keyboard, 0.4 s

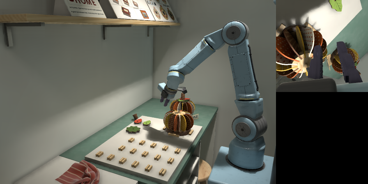R 148 397 1236, -22 90 39, -53 -44 73, 24. Base. Camera 581, 0 26 97, 100 0 0

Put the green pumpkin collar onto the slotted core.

> a54 f6 s21 i9 e2 j6
